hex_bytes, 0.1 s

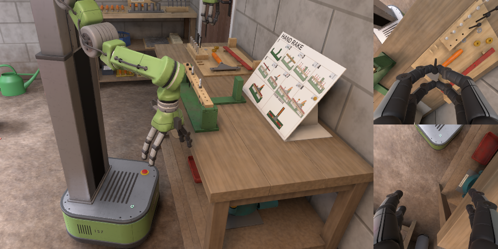R -37 564 738, 0 100 0, 75 0 66, 126, tips 18 -74 147, 18 74 147, -18 74 147, -18 -74 147. L 131 364 1536, 1 100 1, 54 -2 84, 2, tips 19 7 147, 18 -11 147, -18 -5 146, -18 7 146. Base. Camera 1399, 2 54 84, 100 -4 0

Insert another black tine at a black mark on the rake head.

800800800800800800000800800800800800800800800800800800800750709801800800800FFF800800800800800800800800800800800800800800800
